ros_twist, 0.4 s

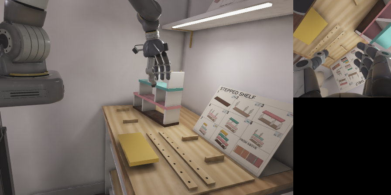R 561 -37 308, 23 -2 -97, 79 59 18, 82, tips 0 -54 176, 30 51 178, 0 51 179, -30 51 178. Base. Camera 121 -715 419, 48 84 -25, 88 -48 6

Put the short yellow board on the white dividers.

twist: {linear: {x: -0.176, y: -0.099, z: -0.111}, angular: {x: 0.16, y: 0.22, z: -0.99}}
gripper: {position: 0.124}
thumb: {thumb_x: 0.000, thumb_y: -0.043, thumb_z: 0.000}
index: {index_x: 0.000, index_y: 0.044, index_z: 0.000}
middle: {middle_x: 0.000, middle_y: 0.044, middle_z: -0.002}
ring: {ring_x: 0.000, ring_y: 0.044, ring_z: 0.000}
cmd_vel: {linear: {x: 0.000, y: 0.000}, angular: {z: 0.000}}
